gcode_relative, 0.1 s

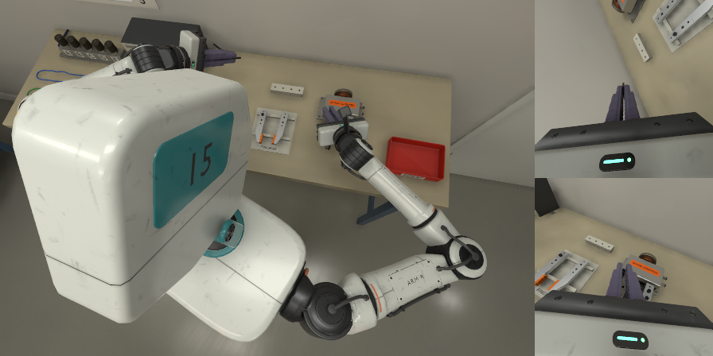R 542 -14 109, 62 53 -58, 65 -76 0, 8. L 499 311 208, 78 -23 -58, -58 6 -81, 4. Base. Camera 95 -133 846, 21 21 -95, 54 -84 -7

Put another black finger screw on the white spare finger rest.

T1 G91 G1 X-7.2 Y22.1 Z-5.1 A0.0 B0.1 C2.5 S0.0
T2 G91 G1 X0.0 Y0.0 Z0.0 A0.0 B0.0 C0.0 S0.0
